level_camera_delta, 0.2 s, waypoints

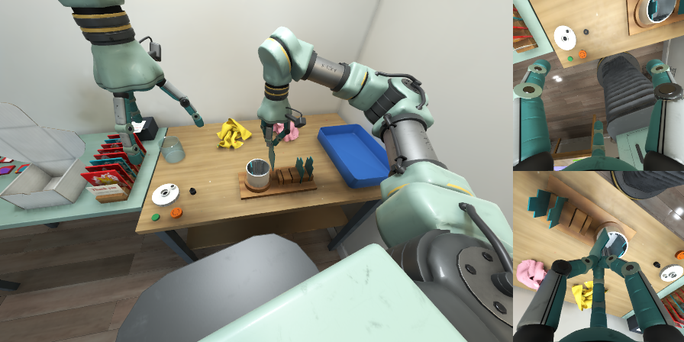R 49 343 433, 0 100 0, -99 0 -16, 0, tips 0 -9 146, 5 4 146, -5 4 146. L -201 204 297, 0 100 0, 91 0 40, 142, tips 0 82 147, 71 -41 147, -71 -41 147. Camera 554, 0 74 67, 100 0 0

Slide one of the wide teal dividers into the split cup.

R448502492500499500532t500525483i471483473m530482472 L500500500500500500500
